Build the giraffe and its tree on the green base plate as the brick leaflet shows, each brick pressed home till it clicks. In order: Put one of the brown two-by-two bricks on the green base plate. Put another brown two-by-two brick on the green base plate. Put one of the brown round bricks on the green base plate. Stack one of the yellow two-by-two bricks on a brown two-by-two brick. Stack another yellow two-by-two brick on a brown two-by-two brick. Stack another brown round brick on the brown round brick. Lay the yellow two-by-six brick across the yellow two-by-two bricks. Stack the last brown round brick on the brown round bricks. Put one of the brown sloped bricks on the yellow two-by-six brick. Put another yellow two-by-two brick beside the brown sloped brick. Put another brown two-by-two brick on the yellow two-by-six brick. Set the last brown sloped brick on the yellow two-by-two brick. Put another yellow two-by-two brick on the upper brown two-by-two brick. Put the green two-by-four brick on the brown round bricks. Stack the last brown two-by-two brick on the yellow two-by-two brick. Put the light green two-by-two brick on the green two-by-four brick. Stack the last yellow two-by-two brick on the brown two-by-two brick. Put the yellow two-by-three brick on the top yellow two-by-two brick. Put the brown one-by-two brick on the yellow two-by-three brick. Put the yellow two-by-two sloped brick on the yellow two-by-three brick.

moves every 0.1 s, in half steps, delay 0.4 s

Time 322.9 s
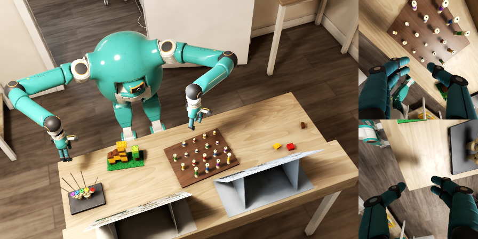C552 R344862487500600499510499400052t500465645i512534646m488534646e287800537 L502847515501600501457501410035t500527645i512474646m488474646e542803576

L518502504e502498512
hold
hold
L500498500
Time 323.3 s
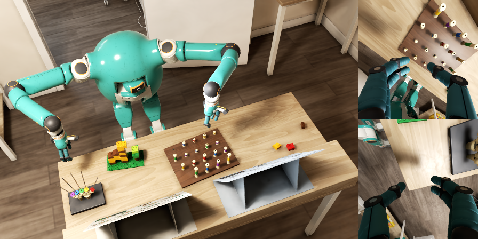C552 R344862487500600499510499400052t500465645i512534646m488534646e287800537 L520849519500600501447501415035t500527645i512474646m488474646e546800587

hold
B501503500
B503508500
B505515500
